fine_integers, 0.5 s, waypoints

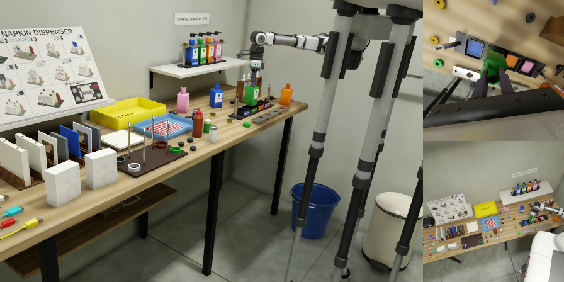R 615 231 154, 0 0 -100, 92 -39 0, 24. Base. Camera -1062 1085 581, 86 -34 -38, -33 -94 8
61494,23149,15358,-26136,-17339,14,2377,0,0,0

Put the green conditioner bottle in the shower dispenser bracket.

61572,23367,13512,-26069,-17439,19,1978,-16,13,0
